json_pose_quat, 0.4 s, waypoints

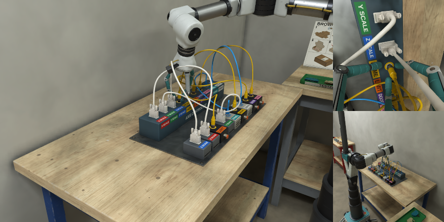R 613 86 101, 24 -24 -94, 75 -56 34, 33, tips 0 -23 200, 20 11 199, -20 12 200. Base. Camera 31 1012 532, 52 -75 -41, -82 -57 0
{"arm": {"position": [0.613, 0.086, 0.101], "rotation": [0.164, 0.883, 0.437, 0.056], "gripper": 0.033, "thumb": [0.000, -0.023, 0.200], "index": [0.020, 0.011, 0.199], "middle": [-0.020, 0.012, 0.200]}, "base": [0.000, 0.000, 0.000]}

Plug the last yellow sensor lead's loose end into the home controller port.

{"arm": {"position": [0.615, 0.085, 0.103], "rotation": [0.134, 0.887, 0.429, 0.102]}}
